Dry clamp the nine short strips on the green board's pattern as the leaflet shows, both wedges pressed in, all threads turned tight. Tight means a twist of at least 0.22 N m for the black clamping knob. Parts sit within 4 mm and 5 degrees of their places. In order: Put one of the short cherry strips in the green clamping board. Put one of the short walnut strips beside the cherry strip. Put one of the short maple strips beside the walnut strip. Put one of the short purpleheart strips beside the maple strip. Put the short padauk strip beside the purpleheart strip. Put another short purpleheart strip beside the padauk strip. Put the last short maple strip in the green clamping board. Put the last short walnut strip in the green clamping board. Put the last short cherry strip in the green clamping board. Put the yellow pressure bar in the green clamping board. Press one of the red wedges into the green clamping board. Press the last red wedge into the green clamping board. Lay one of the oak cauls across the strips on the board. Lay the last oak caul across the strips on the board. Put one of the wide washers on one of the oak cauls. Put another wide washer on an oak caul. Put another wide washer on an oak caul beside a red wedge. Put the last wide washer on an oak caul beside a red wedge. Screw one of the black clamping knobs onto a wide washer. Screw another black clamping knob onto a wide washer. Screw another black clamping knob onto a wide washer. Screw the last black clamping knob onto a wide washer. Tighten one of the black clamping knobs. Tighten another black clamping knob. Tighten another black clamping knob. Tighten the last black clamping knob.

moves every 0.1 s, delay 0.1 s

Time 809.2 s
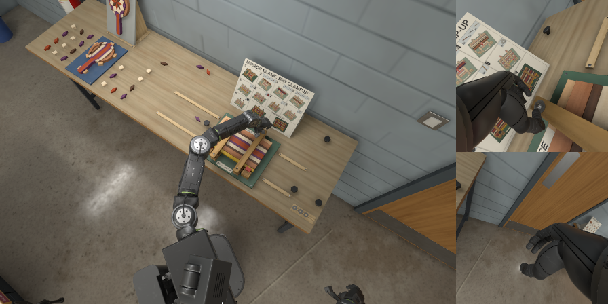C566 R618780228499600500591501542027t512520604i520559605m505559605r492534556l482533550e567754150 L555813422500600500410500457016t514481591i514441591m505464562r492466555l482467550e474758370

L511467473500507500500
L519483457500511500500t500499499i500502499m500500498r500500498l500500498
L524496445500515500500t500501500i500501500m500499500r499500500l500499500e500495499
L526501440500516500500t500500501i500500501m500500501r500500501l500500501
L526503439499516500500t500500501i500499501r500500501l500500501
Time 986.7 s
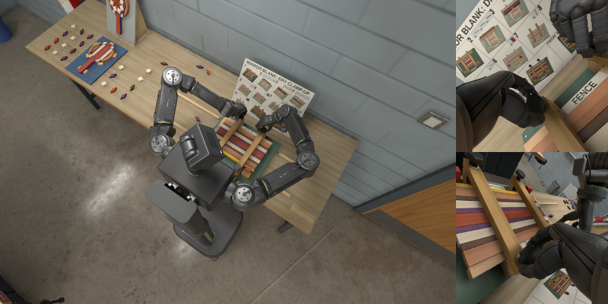C566 R555811422499600500400499506031t513517605i520561606m505561605r491534555l482533550e589756349 L524811443500600499437499422032t512484605i520440606m506439605r492467555l482467550e441737447

Rt501523493i499488497m500490496r500500497l501500498 Lt503478494i499511497m499509496r500500498l500500498
Rt502532488i498484495m500486494 Lt504474492i498512497m499511496r500500497
Rl501500498 Lt504478493i499511497m500509496l501500498
R499498499500509499500t502532488i498484495m499485494r500500498l501500498 L499498499501509500500m500509497r500500498l501500498
R499498499500528499500t502530489m499485495r500500498e511494481 L499498500500529500500t504477493i498512497m500510497r500500498
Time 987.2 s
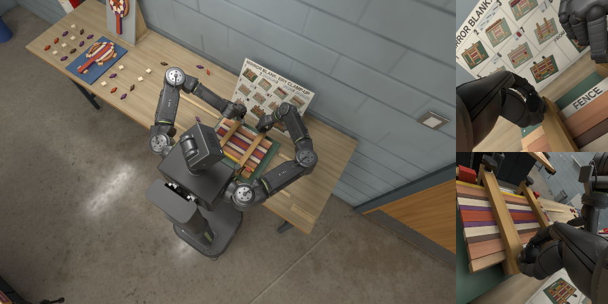C566 R555811421500600499400500499027t513519604i520559605m506560605r491534553l483533548e588756352 L524811443500600499443500418028t512482604i520442605m505441605r492467553l483467548e444738447

R499498499500546499500t502528490i498486496m499487495r500500498l500500498 L499498499500547500500t503475492r500500498l500500498e470497501
R499498499501557500500t502524493i498489497m500489497r500500498l500500498 L499499499500557500500i498513496m500511496r500500498l500500498
R499497500501558501500t502520494i499491497m500491497r500500498e512476468 L499499499500558500500m500510496r500500498
R499498500501554501500t501517496i499492498m500492498r500501498l500500498 L499498500500554499500t502477493i499513496r500499498l500499498
R500498499501549501500t501515497i499493499m500493498r500501498l500501498 L500498500500549498500t502479494e493509502
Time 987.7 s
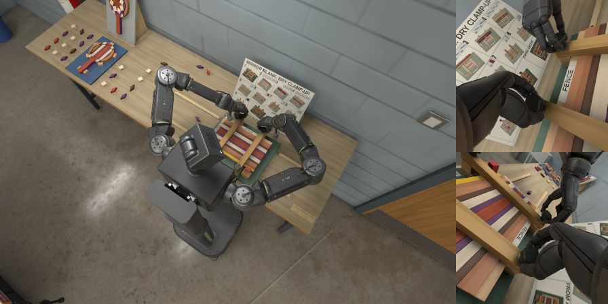C566 R555812421501600499428501569028t513519604i520559605m506560605r492534549l482533545e593748339 L524812443498600500402498482027t513480604i520441605m505440605r492467549l482467545e434735447

R499498499501547500500t501516496e497466494 L500497500500547498500
R499498499500547500500t501518495i499491498m499491497r500501499 L500498500499548498500i498512497r499499499l500499499
R499499499500549500500t501518495i498490497l500501499 L500498500499550499500
R499499499501554500500t501519494i498489497m499490496r500501499 L499498499498554499500
R499498500502559500500t502520494m500489496 L499498499499558499500t500480494m500510497r500499499e531530501
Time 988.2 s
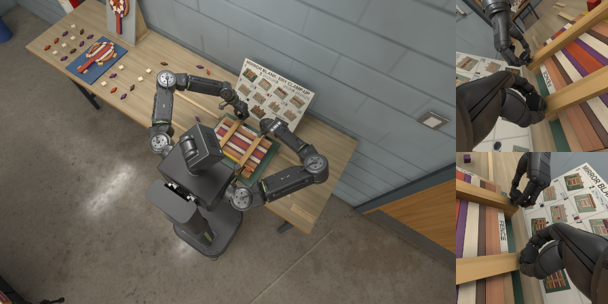C566 R555812421500600498484502599028t512519604i520559605m505560605r492535548l482534543e592738338 L524812443499600501411498545027t515480604i520440605m505440605r491465548l482465543e433746449

R500498500502562500500t503522493i499488497m500488496r500501499l500501500 L499498498498561499500t499481494
R500497500502550500500t502515496i499492498m500492498 L500497498499550499500t499487497i499509498m500507498e542510496
R500498500501513499500t500504500i499498500m499498500r500500501l500499500 L500497498499513500500t500497500i500502500m500502500
R500498499500475499500t499500500i499501500m499501500r500499501l500499500e505497487 L499498498500475500500t501501500i500499500m500499500r500501501e483489503
R499498498499450500500t500500499i500502500m500502500 L499498499500450500500t501501500i500498500
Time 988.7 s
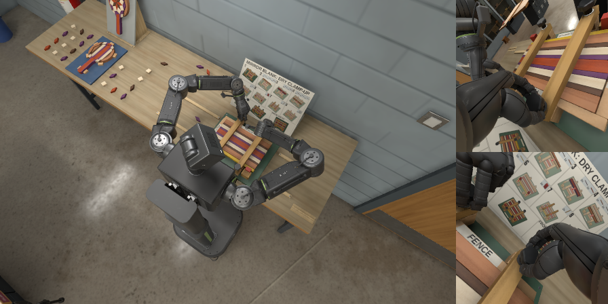C566 R555811422500600500536500593030t513517605i520560605m505560605r492536548l481534543e591740344 L524811443500600501446499584030t514482604i521439606m505439605r492465547l482465543e443753449

R499499498500442500500t499500500i500503500m500503500e506490479 L499498499500442500500t501501500i499498500m500498500e465474500
R500499499501443501500t499498500i500502500m500503500 L499498499499444499500t501502500i499498500m500498500
R501498501502447501500t500497500i500503500m500503500e504505492 L499499498500447499500t501503500i500496500m500496500e489456494
R501497502502453501500i500502500e508529493 L499499498500452499500i500497500m500498500
R501497501502456501500t500498500m501500500r500500502l501499502 L499498498500456499500t499502500r500500502l500501501e513449487
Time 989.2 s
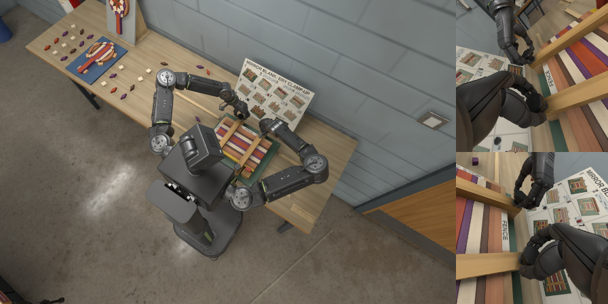C566 R554811421501600498464502593037t512515604i520564606m505565605r492535548l481534543e592738338 L524811443499600501403499525037t515485604i520435606m505435605r492466548l482465543e433742448

R501499499501458502500t500499500i500501500r500498503l501499504 L499499497499460499500r500502502l500501503e507475493
R500499499501455502500r500499505 L499499496499456500500t498501500i500501500r500501504e500507502
R498499500500449501500t501501500i500499500m500499500r500499504l500499505 L500499499500449499500t498499500i500502500m500501500r500500506l500501505e501525507
R498499500500443501500t501505500i500495500m500495500r500500504 L500498502501442498500t499495500i500506500m500505500l500501505
R498499500500440501500m500495500l500500503 L501497502502439498500i500507500m500505500e527513502
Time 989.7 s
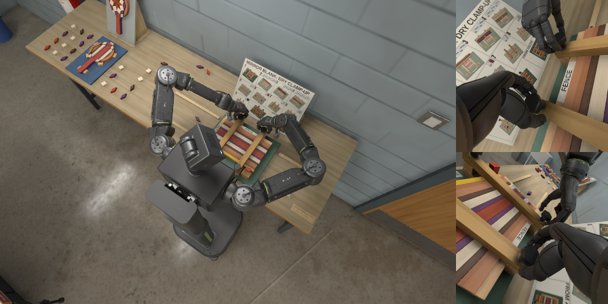C566 R555811421501600499409501541035t513515604i520563606m506563605r492534554l482532549e592754343 L524811443499600499413498450035t513485604i520437606m505437605r492467555l482467549e436736447

R499499499501464501500t500504500i500494500m500495500e487507528 L501498500501463499500t500495500i500506500m500505500
R499500499501503500500t500506499i500497499m500497499 L500498499501503500500t500501500i499503499m500501500
R499500499500538499500t500519495i499491498m499492497r500500498l500500498e512487476 L499499498501537500500t502486497i499507498m500505498r500500499l501500499e481496500
R499499499500555499500t501528491i498487496m499488495l501500498 L498499498500555500500t504474492i498512497m500510496r500500497l501500498
R499498499500557500500t502530490i498486496m499487495r500500497 L498499499500557500500t504467488i498517495m500514494
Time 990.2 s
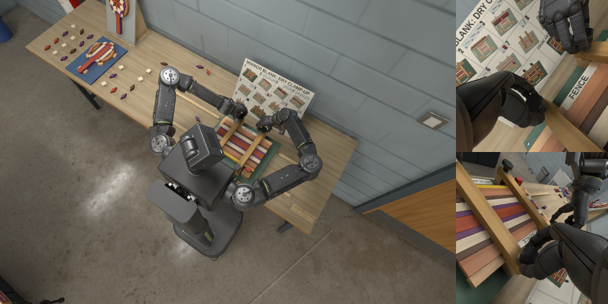C566 R555811421501600499407501537029t513518604i520559605m505560605r492534554l482533549e591755346 L524811443499600500416499446029t513482604i520440605m505440605r492466555l482467550e438737447

R499498499501553501500t503530489i498486496m500486495l501501498e506470479 L500498500500553499500t503471489m500515494l501500498e491497499
R499498499501549501500t503531488i498484495m500484494r500500498 L501497501500548498500t503473490i498518495m500516494r500500498l501500498
R499498499501547500500t503530489i498485496m500485495r500500498l500500498e497469496 L501497500500547498500t503475492i498516496m500515495r500500498
R499498499500548500500t503528490m499486495r500500498l500500498e498485499 L500497500499549498500t502478492i498514496m500512496r500500498l500500498
R499498499500552500500t502525492i498487497m499487496r500500498 L500497499499553499500t501481494i498511497m499509497r500500498l500500498
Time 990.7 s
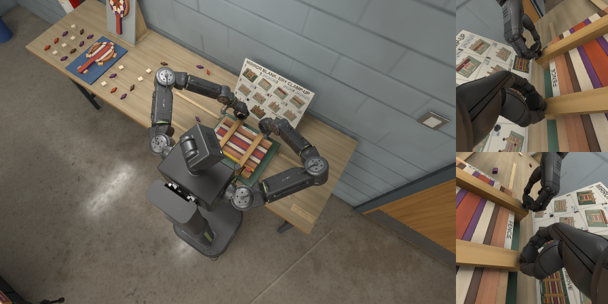C566 R555812421501600499459501591027t513520604i520559605m506560605r492534551l482533546e593742337 L524812443498600501402498520026t514480604i521441606m505441605r492466551l483467547e433739448

R499498500501557500500t503522493i498488497m499489496r500500498l500500498 L500497499499557499500t500486496i498509498m499507498r500500498l500500498
R500498500502560500500t502519495i498489498m500490497 L499497499499560499500t499489497i498508498m500505498r500500498
R500498500502562500500t502517496i499490498m500491497r499501499l500501498e488503531 L499497499499561499500t498490498r500499498l500499499e546520498
R500498500502540499500t501509498i499495499m500495499l500501500 Lt499495499i500504499m500503499r500500499
R500498499501501499500t500501500i500500499m499500500r500500501l500500501 L500497498500501500500t501500500i500501500m500501500r500500501l500500501
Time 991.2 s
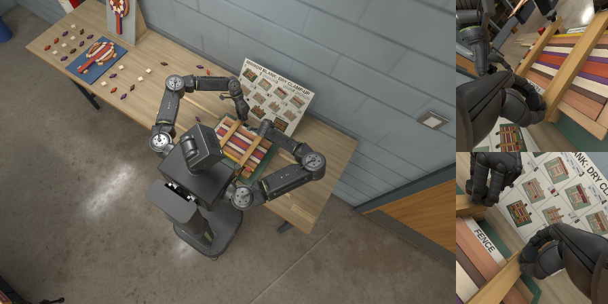C566 R555811421499600500545501589029t512518605i520559606m505560605r491534548l482534544e590742345 L524812443500600500454500589029t514481604i520440606m505440605r492466548l482467544e445755448

R499498499500466499500t500501500i500501500m500501500e507496482 L499497499500465500500t501500500i500499500m499500500e476486502
R499499498500446500500t500500499i500502500m500502500 L499497499500446500500t500501500i500499500m500499500
R500499498500441500500t499500499i500502500m500503500 L499498499500442500500t500501500i500498500m500498500
R501499499501443501500t499498500i500502500m500503500 L499499499500444500500t500502500i500498500m500497500e479462496
R501498501502448501500t500495500i500505500m500504499r500500502l500500501e504510494 L499499498500447499500t500505500i499496500m500495500r500500502l500500501
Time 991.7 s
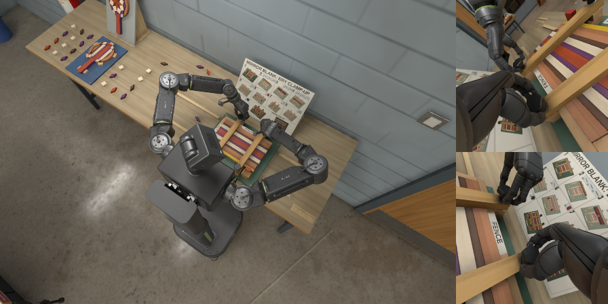C566 R554812421500600498489502599033t512517604i520562605m505564606r492534549l482534545e592740338 L524811443499600501413499549033t514484604i521437606m504438606r492466550l482467545e436748449

R501497502502454501500i500504500r500500503 L499499498500453499500t499503500m501497500l500500503e513437485
R501498501502458501500t501498500i500501500m501500500r500500503l500500501 L499499497499458499500i500499500m501499500e518448485
R500499499501459501500r500500503l500500501 L498499497499461500500t499500500r500500502l500500502e508481494
R499499499500454501500r500500503l500500501 L499499497499455500500e496518506
R498499500500447501500t500502500i500498500m500498500r500500503l501499504 L499499500501447499500t499497500i500504500m500503500r499500504l500500502
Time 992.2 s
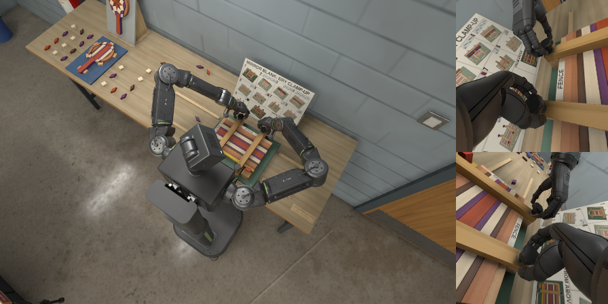C566 R555811421501600499424501565040t513513604i520565605m506565605r492534554l482534546e594750339 L524812442498600499403497477040t513487605i520435606m505435606r492466553l482467548e436731445

R498499500500441501500t500505500i500495500m500495500 L500498503502440498500t499495500i499507500m500506500
R498499500500441501500i500495500m500495500e480515541 L501497502502440498500t500495500i499507500r500500502
R499499499500457501500t500504500i500495500m500495500l500500501 L501497500502456499500t500495500i500503499m500500499
R499499499500477500500t500503500i499498500m500498500 Lt500499500i500504499m500501500
R499499499500492500500t501515497i499492498m499493498r500500498l500500499 L499498499501492500500t503487497i499508498m500506498r500500499l500500499
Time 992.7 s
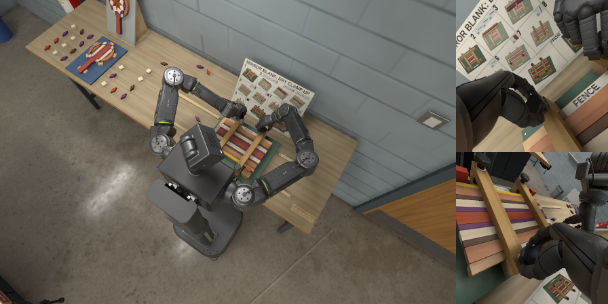C566 R555811422499600500400499500031t513517604i520561606m506560606r492534556l482533550e588756352 L524811443500600500442500419032t511484605i520440606m505439605r492466556l482467550e443737446

Rt502527491i498486496m499488495l500500498 Lt505475492i498513496m499513496r500500497l501500498
Rt502531489i498484495m500486494r500500497 Lt506467487i498518494m499515494
R499499498500502499500t502532488i498483495m500485494l501500498 L500499499500502500500t505469489i498517495m500513495r500500497l501500498
R499499498500519499500r500500498l501500498e508495487 L500499499500518500500t505471490i498516496l500500498
R499499499500538499500t502530489m500486495r500500498 L500499498499538500500t505473491i498515496m500511496r500500498l500500498
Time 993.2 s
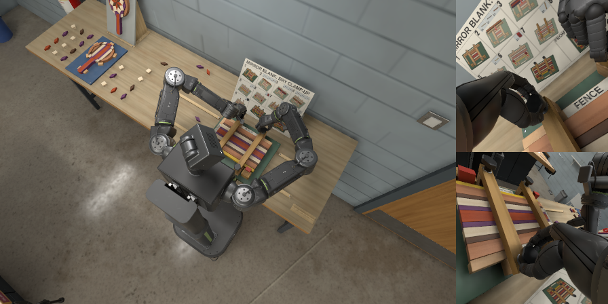C566 R555811421500600500400500504027t512519604i520559605m505559605r492534552l483533547e588755351 L524811443500600500438500421028t511482604i520442605m505442605r492467552l483467547e443737447

R500499499500554500500t503527491i498486497m500488496r500500498l500500498e517486464 L499499498500553500500t505477493i498513497m499509497r500500498l500500498e471495501
R500499499501559500500t503524492i498488497m500489496r500500498l500500498 L499500498499559500500t504482495i498510497m499507498r500500498
R500499499501556501500t502520494i498490497m500491497r500500498e509473473 L499499498500557500500t504486497i498509498m500505499r500500498l500499498
R500499498501551501500t502516496i498491498m500493498r500500498l500501498 L500499499500551499500t503489498r500499498e492504501
R500499498501548501500t502514497i498493498m500494498e498466491 L501498499500547498500t503486497i499512497m501508498e489532507
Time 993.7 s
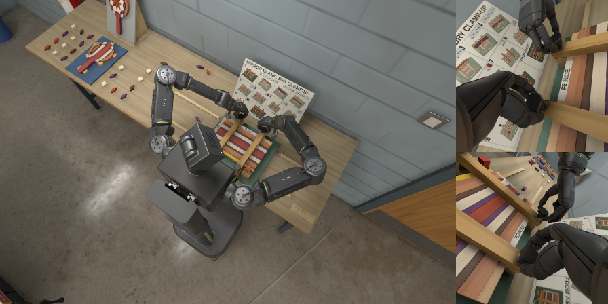C566 R555811422501600499433501575028t512519604i521559605m506559605r492533549l483533544e593746338 L524811443498600500401498490029t512481604i519440606m505440605r492466549l482466544e434734446

R499499498501547501500t501515497i498491498m499493498r499501499e499481494 L500499499499547498500t503482495i499513497m500509497l500499499
R498499498500547500500t502517495i498489497m499491497l500501499e500496498 L499499499499549499500t502479494m500508497r499499499
R499499498500551500500t503522494i498487497m500489497r500501499 L499499498499552499500i499513496
R499499499501557500500t504524493i498486497m500487496r500501499 L499499498499557500500t501479494i498515496m500509497
R499498500502561499500t504525492i498485496m500486495r500501499l500501500 L498499498499560499500t500479494r500499499
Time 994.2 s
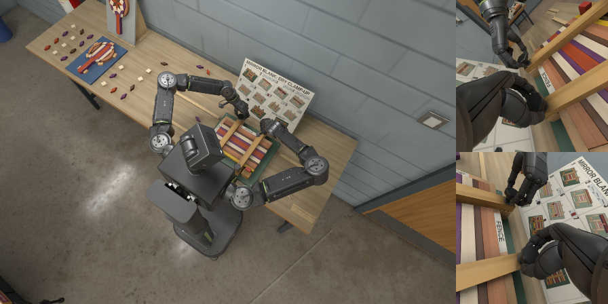C566 R555811421500600498492502600028t512520604i521560605m505560605r492534548l482534543e593741337 L524811443499600501415499552028t514481604i520440606m505441605r491465548l482465543e433749449

R499498500502561499500t503522493i498486496m500487495e487501533 L498499498499560499500t500481495i499513497m500508498e548513496
R499498500501533499500t501510498i499494499m500494499 L498498498499532499500t500491498i500506499m500504499
R499499499501493499500t499500500i500501500m500501500r500499500l500499500e500494498 L499498499500493500500t501500500i501500500m501500500r500501500e498490500
R499499499500460499500t500500499i500502500m500502500 L498499499501459500500t501501500i500499500m500499500
R499499498500444500500t500500499i500503500m500503500 L498499499501444500500t502501500i500498500m500499500e464478502
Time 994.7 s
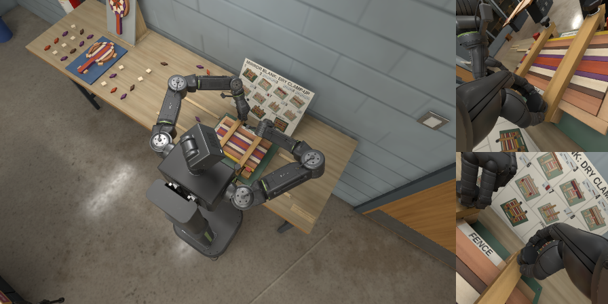C566 R555811421500600500536500593031t512517604i521561606m505561605r492535547l482535543e591742344 L524811443500600500446500584031t512483604i521439606m505440605r492465547l482465543e444754448

R499499499500442500500t500499500i500502500m500502500 L498499499500441499500t502502500i499498500m500499500
R500498500501444501500t500496500i500504500m500503500 L499498499500444499500t501503500i500496500m500497500e481459495
R501498501501449501500m500503500e504515494 L500498498500448498500m500497499e499446490
R501497502502454501500 L500498498500454498500i500497499r500500501l500500501
R501498500501458501500i499501500m500500499r500500502l501499502 L499498497500459499500t499501500i500499500m500499500r500501503l500500502e516454487
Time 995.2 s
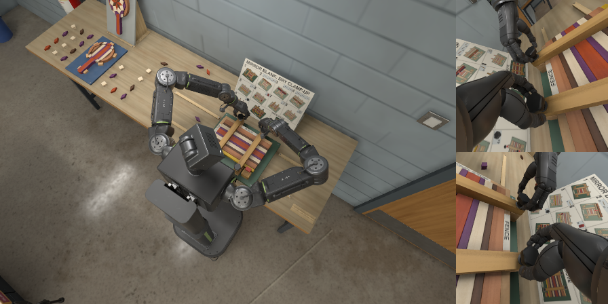C566 R554811421501600499457502590039t512514604i521566606m505566606r492534547l482534543e593740337 L524811443499600501401499517038t514486604i520435606m505436605r492466547l482465543e434739448

R500499499501459501500t501499501i499500500m500499500r500500504l501499504 L498499497499460500500l500501502e505489497
R499500499500453501500l500500504 L499499497499454500500i500501500r500500505l501502505e496523507
R498500500500446501500t501503501i500496500m500497500r500500506l500499505 L500499501500445499500t499496500i500504499m501503500r500500506l501502505
R498500500500441501500t500505500i500494500m500495500 L500498502502440498500t500495500i500506499m501505500
R498499499501448501500t500505500i500494500m500495500e482512539 L501497501502447498500i500505500m500505500
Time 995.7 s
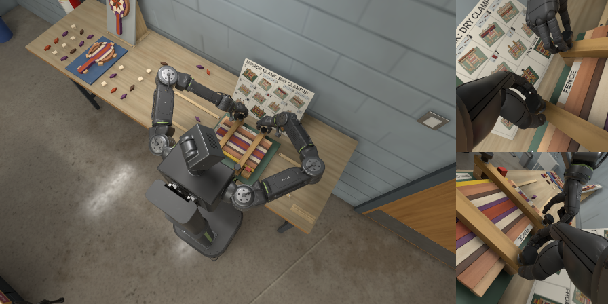C566 R555811421501600499409501541036t513515605i520564606m505564605r492534554l482533549e593753342 L524812443498600499413498450035t513485604i520436605m505437605r492466554l482467549e436734446

R499499499500483500500t500505500i500495500m500495500l500500501 L501498499501483499500t500496500i500504500m500505500
R499499499500522499500t500507499i499496499m500497499 L500499498501521500500t501493499i499502500m500503499
R499499498500549499500t501519495i499491498m500492497r500500498l500501498e514483470 L499499498500548500500t502480495i499507498m500507497r500500498l500499499e476496500
R499499498500557500500t503530489i498485495m500487494l501500498 L498499499500557500500t503470490i498512497m499511495l500500498
R500499499501555501500m500487495r500500497l501500498 L499499500499556499500t503469489i498515496m499515495r500500497
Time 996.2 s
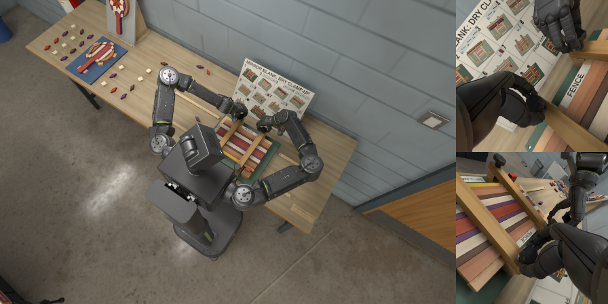C566 R555811421501600499411501545029t512519605i521559605m505560605r492534554l482533549e592754344 L524811442498600500411498454029t513481604i520440605m505439605r492466555l482467549e437737447

R499498499501551501500t504529490i498484496m500485495l501500498e502465484 L500498501500551498500t503471489m500516494l501500498
R499498499501548500500t504527490i497485496m500486495r500500498e498465492 L501497501500547498500t502471489i499517495m500518494r500500498l501499498
R498498499501547500500t503525491r500500498l500500498e496473498 L500498501500547498500m500517494r500500498
R498498499500548500500t503521494i497487497m499489497r500500498l500500498 L500498500499549498500t501472490i498515496m500515495r500500498l500500498
R498498499501552501500t503519495i498489497m499490497r500500498 L500498500499553499500t500476492i498513497m500513495r500500498l500500498
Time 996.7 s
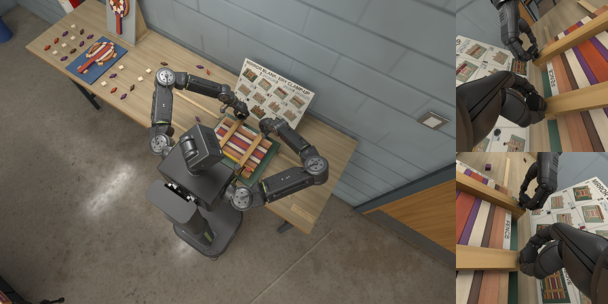C566 R555812421501600499466501594027t512520604i521559605m506560605r492534551l483533546e593740337 L524812443498600501404498527028t514480604i521440605m505440605r492466551l483467546e433740448

R499498500501557500500t503517495m500491497r500500498l500500498 L500498499499557499500t499479494i498511498m499512496r500500498
R499498500502560500500t503515497i498490498r500500498l500501498e491507526 L500498499498560499500t499481494i499511497m499511496r500500498l500500498e539527499
R500498500502557499500t503511497i499493498m500493498 L500498499498557499500t498486496i499509498m500509497e545516496
R499498500501525499500t501505499i499497499m500497499r500500501l500500501 L500498499498525499500t499494499i500503499m501503499r500499500l500499500
R499498499500486499500t500501500i500501500m500501500 L500498499499486499500t501500500i500499500m501500500r500500501l500500501
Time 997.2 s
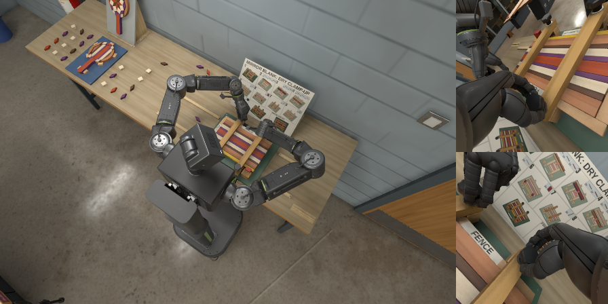C566 R555811421500600500546500589029t512518604i521559605m505560605r492534549l482534544e590741345 L524811443500600500456500590029t514481604i521439605m506439605r492466549l482466544e446754448

R499498498500456500500t499500500i500502500m500502500e509497477 L499498499500455500500t500501500i500499500m500499500e468484502
R499499498500443500500t499500500i500502500m500502500 L499498499500443500500t500501500i499498500m500499500
R500499498500442501500t499499500i500502500m500502500 L499498498500442500500t500502500i500498500m500498500
R501499500501445501500t500495500i500504500m500505500l500500501e504502491 L499498498500444499500t500505500i500495500m500495500r500500501l500500501e485457494
R501498501502450501500m500504500r500500503l500500503e507523492 L500499498500449499500i500497500m499497500r500500502l500500502
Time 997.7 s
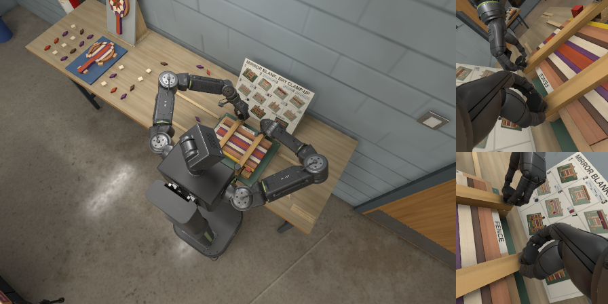C566 R554812421500600498482502598034t512517605i521563605m505564605r492534550l482533545e592739338 L524811443498600501410498544035t514484604i521436605m506437606r492467550l482467545e435747449

R501498501502455501500t501497500i499502500m500502500e507539497 L499498498500454498500t499502500i499499500l500500503e512446487
R500499499501458501500m500498500r500500503l500500503 L499499497499459499500i499501500r500500502e510468491
R500499499500456501500r499500503l500499502 L499499496499458500500r500500502l500500502e500503501
R499499499500450501500t500501500l500500501 L499499498500451500500m500501500e499523507
R498499500500444501500t500506500i500495500m500496500r500500502l500500501 L499498502501443499500t499495500i500505500m500506500r500500503l500500502
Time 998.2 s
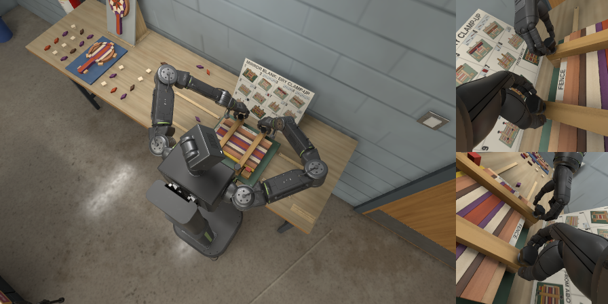C566 R555811421501600499419501559040t512513605i520566605m505565605r491533555l482533549e593752340 L524812442497600499405497470040t513487604i520434605m505434606r492467553l482467548e435734446

R498500500501440501500m500495500 L500497503502439498500e525514502
R498500499501448501500t500505500i500495500m500495500e481509539 L501498501502447498500t500495500i500505500m500506500
R499499499500467501500t500500499 L501498499501466499500t500496500i500500499m500501499
R499498499500485500500t501512497i500495499m500496498r500500499 Lt502490498i499505499m500505498r500499500
Rt502524493i499489497m500490496r500500498l501500498 Lt504477494i499511498m500510496r500500498l501500498
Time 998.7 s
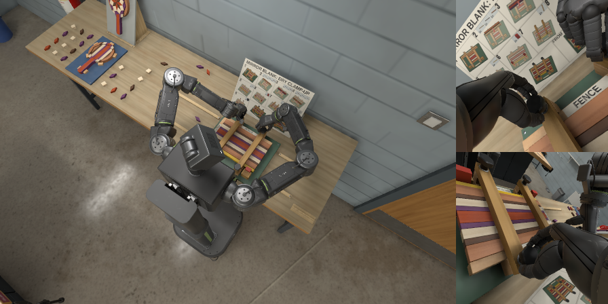C566 R555811422499600500400499499031t513517604i520561606m505560605r492533555l482533550e588757352 L524811443500600499442500418031t511483605i520439605m505440605r492466555l482467550e443738447

Rt503532488i498484495m500486494r500500497 Lt505468488i498516496m500516494
Lr500500497
R499499499500509499500t503532488i498484496m500486495r500500498l501500498 L500499499501509500500t505468488i498516495m499515494l500500498
R499499499500528499500r500500498 L500499499500528500500t505470489i499515496m499514495r500500498
R499499499500547499500t502530489i498485496r500500498l500500498e516490468 L499500499500547500500t504473491i499513497m499513496r500500498l500500498e471500502
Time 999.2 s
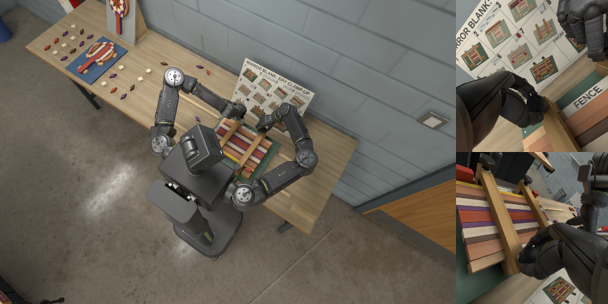C566 R555811422500600500400500504028t513519604i520560605m505559605r492533552l483533547e588756352 L524811443500600500438500421027t511482604i519441605m505442605r492466552l482467547e443738447

R499499499500557500500t502527491i498487496m500489496r500500498l500500498 L499500499500558501500t504477493i499511497m500511496r500500498
R499499499501558501500t502523493i498489497m500491497r500500498 L499500498500559500500t503481495i499510498m500509497r500500498l500499498
R500499499501554501500t502520495i499491498m500492498r500500498l500501498e507471475 L499500499499554499500t502485496i499509498m500508497r500500498
R500499499501551501500t501518495i499492498m500493498 L500499500499550499500t502488497i499508498m500507498l500499498e492513503
R499499498501549501500t501517496r499501499e496464495 L500499500500548499500m500508498r499499498
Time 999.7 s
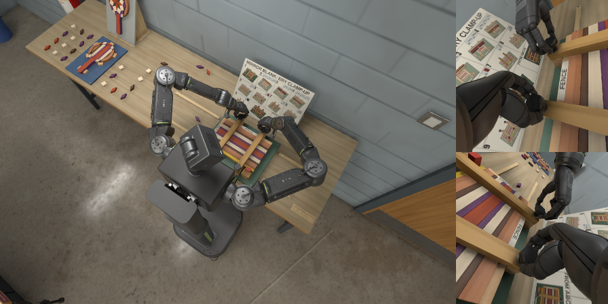C566 R555811421501600499440501580028t513519604i521560605m505560605r492533549l482534544e594745337 L524811443499600500400499497028t511481604i520440605m505441605r492467549l482466544e433737447

R498499498500549501500l500501499 L499499499499550499500t503483496i499510498m500510497
R498499499500551500500t502522494i498488498m500490497r500501499 L499499499499553499500t502475493i499514497m500513496
R499499499500556500500t503524492i498487497m500488496r500501499 L499499498498556499500t502473491i499515496m500514495r500499500
R499499500501560500500t504524492m500487496r500501499 L499499498499559500500t501474491i498516496
R500499500501562500500t504523493r500501499 L499499498499561500500t501476492i498515496m500513495r500499499e546519497
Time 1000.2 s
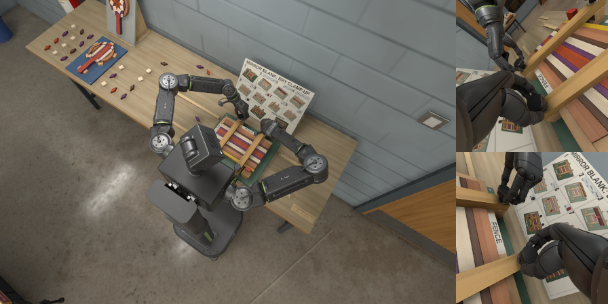C566 R555811421500600498504502600028t511520604i521560605m505560605r492535548l482535543e592739338 L524811443499600501422499563028t513480604i520439605m505441605r492465548l482465543e435751449

R499499500501544499500t502513497i498493498m500493498 L499499498499543500500t501487497i499508498m500507498e537506496
R499499500501505499500t499501500i500499500m500499500r500499500 L499499498499505500500t501499500i500501500m500501500r500501500
R499499499500469499500t499500500i500501500m500502500 L498499499500468500500t501500500i500499500m500499500
R499499498499447499500t499500499i500502500m500503500e509495475 L498499499501447500500t501501500i500498500m500498500e463480502
R499499498500442500500t500499500i500503500m500503500 L498499499500441499500t501501500i500497500m500498500
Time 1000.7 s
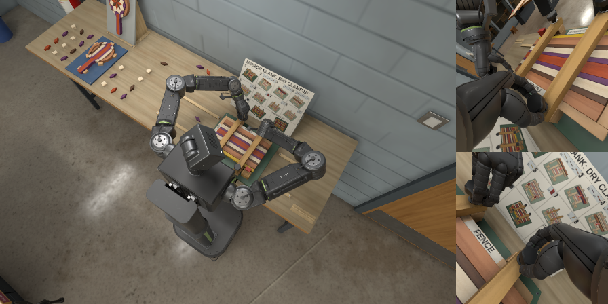C566 R555811421500600499517501599032t512518604i521562605m505563605r492534547l482535543e592740340 L524811443499600501430499572032t511483605i520438605m505439606r492466548l482465543e439752449

R500499500501444501500t500498500i500503500m500502500 L499499499500443499500t501502500i500497500m500498500e477461496
R501498501502448501500t500497500i500504500m500503500e505515494 L500499499500447498500t501504500i500496500m500496500r500500503l500501502
R501497502502453501500i500502500e508535495 L500498498500452498500t500503500i500498500l500501503
R500498500501456501500t500497500m500501500r500500503l500500501 L499498497500457499500i499500500m500498500r500500506e514449486
R501499499501458502500m500499500l500499502 L498498496499459500500i500501500l501501504e506479494
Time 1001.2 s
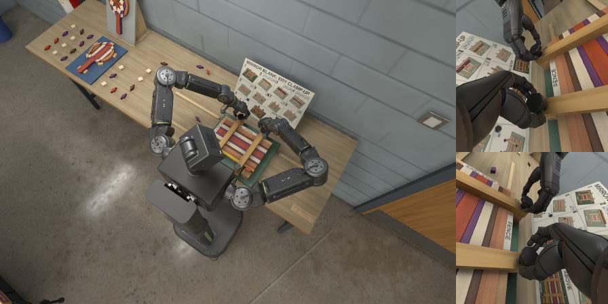C566 R555811422501600499449501586039t512515604i521566605m505566605r492534548l482535543e593743337 L524811443499600501400499508040t513486605i520434605m505434606r492466550l482466546e434737447

R500500499500453501500r500499503l500499502 L499499498499454500500e502506502
R498500500500447501500t501503500i499497500m501498500r500500506l500498506 L500499500500446499500t500497500i500502500m500503500r500500502l500500503
R497499500500441500500t501505500i499495500m501495500 L500498502501441498500t500495500i500505500m500506500l500500502
R498499499501443501500t501505500i499495500m500495500e481511541 L501498501502443498500t500495500i500505500
R499499499501475501500t500504500i500495500m500495500 L501498499502475499500t500495500i500505500m500506500
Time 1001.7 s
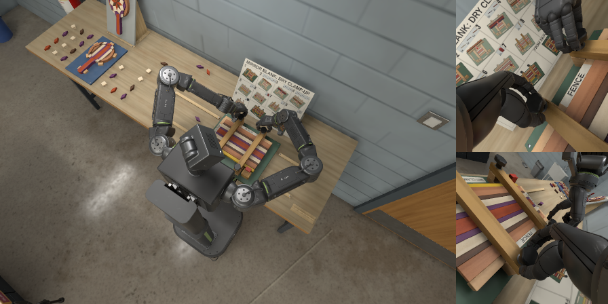C566 R555811421500600500402500519032t513517604i520562605m506562606r492534555l482532550e590757348 L524811443499600499427499432032t512483605i520438605m505439606r492466555l482467550e440735446

R499499499500515500500i500498499m500498499 L500499498501514499500t501495499i500502500m500503499e494499500
R499499499499545499500t500516496i499493498m500493497r500500498l501501499 L499499498500545500500t504481495i499507498m500507497r500500498l500500498
R499499498500557499500t502528491i498487497m499487495l501500498e514479467 L498499498500557500500t505470490i498512496m500512495e475501501
R500499499501557500500t504532488i498485496m499486495r500500497l501500498 L499499499500557500500t504470489i498515495m500514494r500500497l501500498
R499498499501552501500t505532488i498484496m499485495l501500498 L500498499500552499500t503470489i498518495m500517494l501500498e486515504
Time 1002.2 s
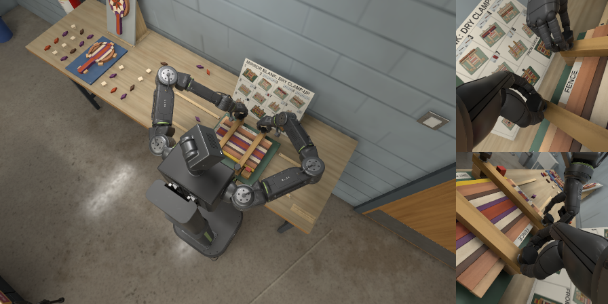C566 R555811421501600499423502564028t512519604i520560605m505560605r492534553l483533548e593750339 L523812443498600500403498475028t513480604i519439605m505440605r492466553l482467548e434735446

R499498499501549501500m500485495r500500498l501500498 L501497499500549498500m499517493r500500498
R499499498500549501500t504530489r500500498l500500498e498477496 L501497499499549498500t504472490r500500498l500500498
R498499498500550500500t503528490i498485496m500487495r500500498l500500498e499491499 L500498499499551498500t503474491i499514497m500514495r500500498l500500498
R499499499500554500500t503524492i498487497m500488496r500500498l500500498 L499498499499554499500t502478493i499512497m501511496r500500498
R499499499501558500500t503521494i499489498m500490497r500500498 L499498498499558499500t500481495i499511498m501509497r500500498l500499498
